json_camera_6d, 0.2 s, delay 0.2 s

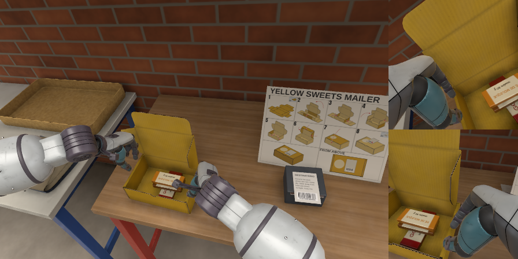R -3 196 862, -34 56 76, 32 -69 65, 10, tips 24 36 154, 23 78 155, 9 54 92. L -227 114 925, 16 70 70, -30 71 -64, 15, tips 21 -33 154, 23 -83 155, 9 -54 93. Base. Camera 835, -12 -71 -69
{"right": {"position": [-0.003, 0.196, 0.862], "rotation": [-0.884, -0.464, -0.056, 0.321, -0.690, 0.649], "gripper": 0.010, "thumb": [0.024, 0.036, 0.154], "index": [0.023, 0.078, 0.155], "middle": [0.009, 0.054, 0.092]}, "left": {"position": [-0.227, 0.114, 0.925], "rotation": [0.941, 0.109, -0.320, -0.299, 0.708, -0.640], "gripper": 0.015, "thumb": [0.021, -0.033, 0.154], "index": [0.023, -0.083, 0.155], "middle": [0.009, -0.054, 0.093]}, "base": [0.000, 0.000, 0.000]}

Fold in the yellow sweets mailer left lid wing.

{"right": {"position": [-0.003, 0.204, 0.872], "rotation": [-0.887, -0.459, -0.048, 0.325, -0.695, 0.641], "gripper": 0.013, "thumb": [0.017, 0.035, 0.154], "index": [0.022, 0.082, 0.155], "middle": [0.009, 0.054, 0.092]}, "left": {"position": [-0.286, 0.088, 0.939], "rotation": [0.867, -0.110, -0.486, -0.256, 0.740, -0.622], "gripper": 0.016, "thumb": [0.021, -0.032, 0.154], "index": [0.022, -0.083, 0.155], "middle": [0.009, -0.054, 0.093]}, "base": [0.000, 0.000, 0.000]}
